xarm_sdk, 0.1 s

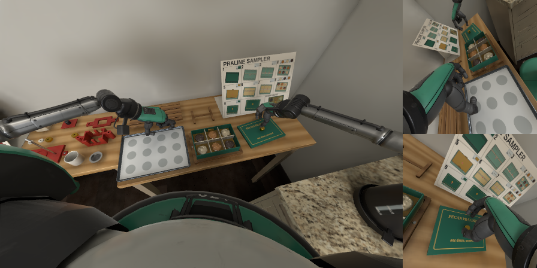R 533 -219 101, -1 1 -100, 99 16 -1, 37, tips 15 20 124, 23 72 125, 6 72 125, -10 40 65, -21 39 59. L 368 216 152, 0 1 -100, -51 86 1, 35, tips 15 -12 111, 15 -81 112, 6 -44 74, -10 -40 66, -21 -39 60. Base. Head 8 56. Camera 73 10 611, 55 8 -83, 14 -99 0
right.set_servo_cartesian([532.6, -218.7, 100.5, -179.6, -0.5, 99.5])
right.set_gripper_position(326)
right.move_thumb(15.2, 20.5, 124.1)
right.move_index(23.5, 72.3, 124.9)
right.move_middle(6.0, 72.2, 124.7)
right.move_ring(-9.6, 40.0, 65.4)
right.move_little(-21.4, 39.3, 59.1)
left.set_servo_cartesian([367.6, 216.1, 152.3, 179.6, 0.2, -149.3])
left.set_gripper_position(312)
left.move_thumb(14.6, -12.1, 110.8)
left.move_index(14.9, -81.0, 111.8)
left.move_middle(6.2, -43.8, 74.0)
left.move_ring(-9.7, -40.2, 66.1)
left.move_little(-21.4, -39.3, 59.9)
base.move(0.0, 0.0, 0.0)
head.move(7.9, 55.6)

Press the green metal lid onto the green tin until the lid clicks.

right.set_servo_cartesian([538.9, -243.1, 86.1, -179.6, 0.0, 92.2])
right.set_gripper_position(292)
right.move_thumb(15.2, 22.5, 123.9)
right.move_index(23.5, 72.4, 124.9)
right.move_middle(6.0, 72.1, 124.7)
right.move_ring(-10.6, 40.0, 65.8)
right.move_little(-21.2, 39.3, 59.7)
left.set_servo_cartesian([367.6, 216.2, 152.3, 179.6, 0.2, -149.3])
left.set_gripper_position(314)
left.move_index(15.7, -81.6, 111.5)
left.move_middle(6.2, -43.8, 73.5)
left.move_little(-21.3, -39.3, 60.0)
base.move(0.0, 0.1, 0.0)
